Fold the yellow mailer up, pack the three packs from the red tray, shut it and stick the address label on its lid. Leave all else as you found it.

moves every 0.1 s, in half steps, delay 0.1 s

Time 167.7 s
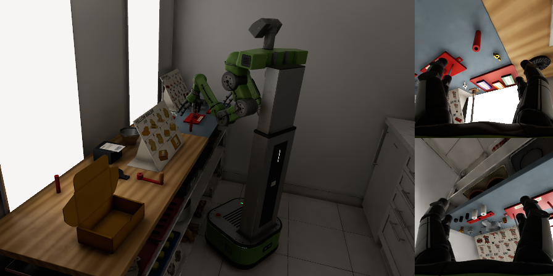C524 R561675826476593527425500434126t518426647i518574646m482574646r482426646e614664762 L482674757477594526425500434126t518574646i518426646m482426646r482573646e541658694

B505497498
B505497498
B504497499
B504496499
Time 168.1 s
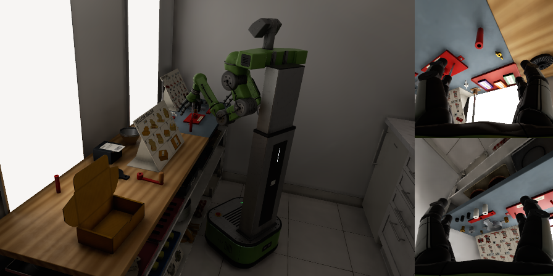C524 R562675829476593527425500434126t518426647i518574646m482574646r482426646e614664764 L482674760477594526425500434126t518574646i518426646m482426646r482573646e540658697

B504497499
B504497498
B503498499
B503498499
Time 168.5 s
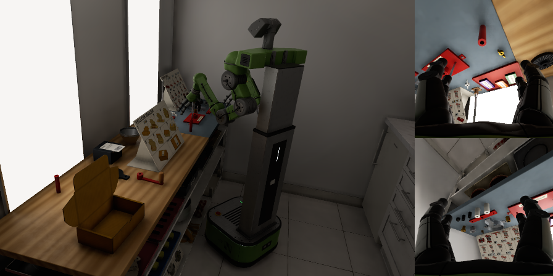C524 R562675831476593527425500434126t518426647i518574646m482574646r482426646e614664766 L482674762477594526424500435126t518574646i518426646m482426646r482573646e540658699

B503498499
B503498499
B503498499
B503498499
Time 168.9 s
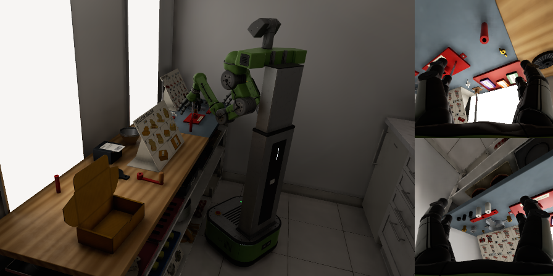C524 R562675832476593527424500434126t518426647i518574646m482574646r482426646e614664767 L482674764477594526424500435126t518574646i518426646m482426646r482573646e540658700

hold
B501499500
B501499499
hold
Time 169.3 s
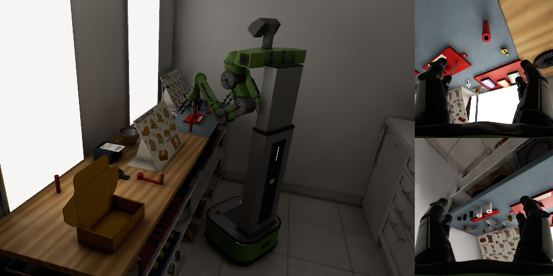C524 R562675833476593527424500435126t518426647i518574646m482574646r482426646e614664768 L482674765477594526424500435126t518574646i518426646m482426646r482573646e540658702

B501499500
hold
B502499500
B506496497
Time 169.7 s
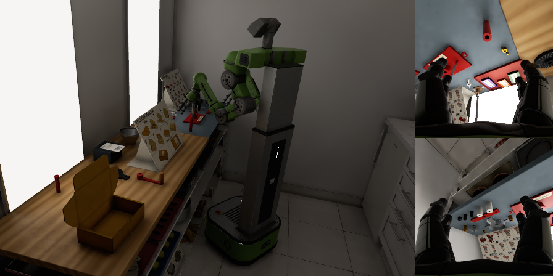C524 R562675834476593527424500435126t518426647i518574646m482574646r482426646e614664769 L482674766477594526424500435126t518574646i518426646m482426646r482573646e540658702

B513491495
B514490495
B509494498
hold
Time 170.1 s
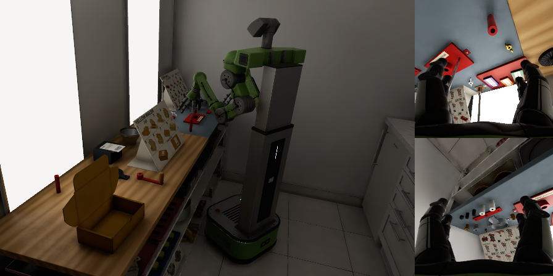C524 R563675838476593528424500435126t518426647i518574646m482574646r482426646e614664773 L482674771477594527423500436126t518574646i518426646m482426646r482573646e539658708

hold
hold
hold
hold
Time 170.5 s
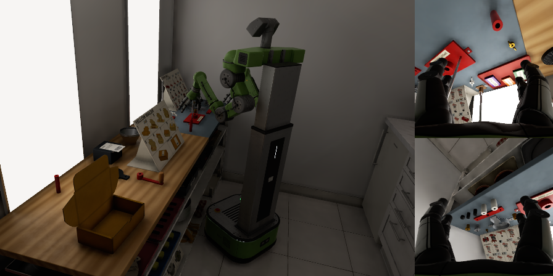C524 R563675839476593528424500435126t518426647i518574646m482574646r482426646e614664774 L482674772477594527423500436126t518574646i518426646m482426646r482573646e539658708

hold
hold
hold
hold
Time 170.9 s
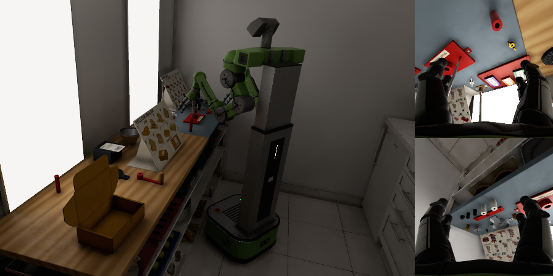C524 R563675840476593527424500435126t518426647i518574646m482574646r482426646e614664774 L482674773477594527423500436126t518574646i518426646m482426646r482573646e539658708

Rt501501500i500499500m500499500r500501500 L495498496500498500500t500499500i500501500m500501500r500499500
Rt501507500i500494500m500494500r500507500 L457504501498490496500t500492500i500507500m500507500r500493500
Rt500512500i500488500m500488500r500512500 L418508507495482491500t500487500i500512500m500512500r500488500
Rt500511500i500488500m500488500r500512500 L396510509493478489500t500488500i500512500m500512500r500488500
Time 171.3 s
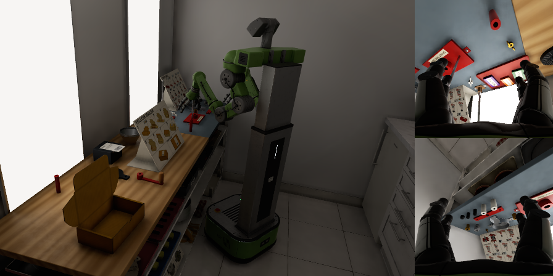C524 R563675839476593528424500435123t519431647i518570647m482570647r482431647e614664774 L476675773478594525426501432123t518569646i518430647m482431647r482569647e533657713

Rt500509500i500489500m500489500r500511500 L390510510493476489500t500491501i500511500m500511500r500489500
Rt500506500i500489500m500489500r500512500 L393510506493476489500t500494500i500511500m500511500r500489500
Rt500505500i500489500m500489500r500512500 L394508505494476492500t500495500i500511500m500512500r500488500
Rt500505500i500489500m500489500r500512500 L394506505494476492500t500495500i500511500m500511500r500488500
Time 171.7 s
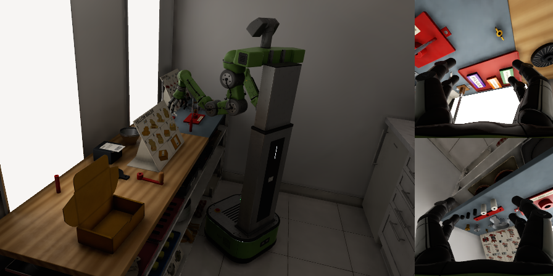C524 R563675840476593527424500435096t519443647i518555647m482555647r482446647e614664774 L454678775484597516438503421096t518557647i518445647m482446647r482554647e516651724

Rt500506500i500496500m500496500r500505500 L393508506494476492500t500494500i500512500m500512500r500488500
Rt500508500i500495500m500495500r500505500 L393508506495476491500t500492500i500512500m500511500r500490500
Rt500509500i500496500m500496500 L393510506494476492500t500491500i500505500m500505500r500495500
Rt499500500i500494500m500494500r500506500 L393512506494476492500t500491500i500504500m500504500r500496500
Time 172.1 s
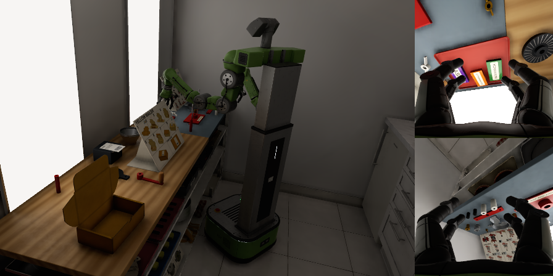C524 R563675840476593528424500435081t519451647i518547647m482547647r482454647e614664774 L432680776490599509453503412075t518549647i518459647m482459647r482541647e497643732

Rt500510500i500479498m500479498r500522498 L400520507495476493500t500491500i500502500r500498500
Rt500501500i500499500m500499500r500501500 L428546505497480495500t500496500i500512499m500512499r500488499
Rt500503500i500498500m500499500r500501500 L457568501498486496500t500499500i500501500m500501500r500499500
Ri500510501m500510501r500489501 L484554500500492500500t500496499i500505499m500504499r500496499
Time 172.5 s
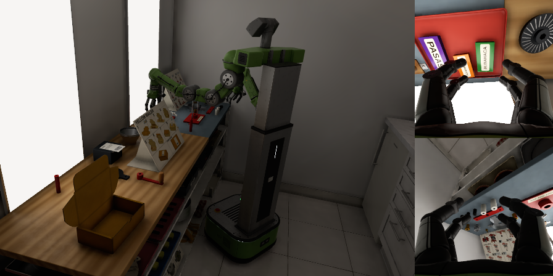C524 R563675840476593527424500435061t518457647i518534646m482534646r482467646e614664774 L415685777495600503465501406062t518540647i518462647m482463647r482537647e485636737

L497520500t500498500i500496500m500495500r500505500
Rm500504500r500495500 Li500497500
hold
hold
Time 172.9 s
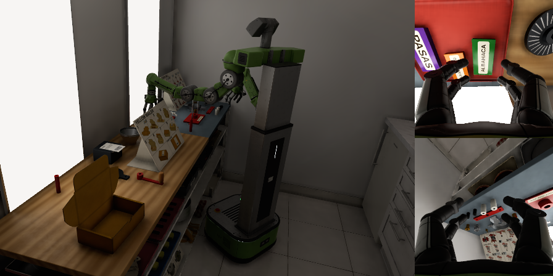C524 R563675840476593527424500435071t518456647i518544647m482543647r482457647e614664774 L413692777496600503469501405059t518538646i518463646m482463646r482537646e483637737

hold
R499500502 L502498501
R500500503 L500498503
hold
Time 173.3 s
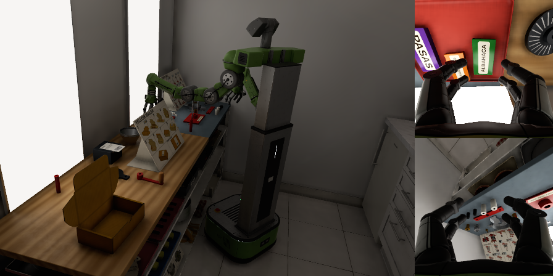C524 R562675840476593527424500435072t518456647i518544647m482544647r482456647e614664774 L413692777495600503469501405061t518539647i518462646m482462646r482538646e483637738

hold
hold
L504528498e497522503
L506558500e502532501
